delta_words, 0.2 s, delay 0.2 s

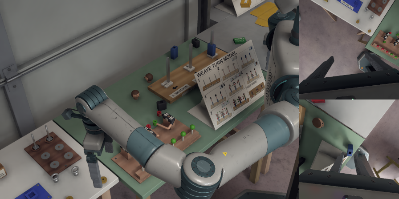R 544 1249 1670, -8 98 -19, 92 0 -40, 41. L -186 977 842, 0 100 0, 17 0 99, 128. Base. Camera 1357, -3 65 76, 100 5 0

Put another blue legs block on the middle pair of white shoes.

R right 2 down 7 near 2 tipaway 0 L right 0 tipaway 0 B500500500
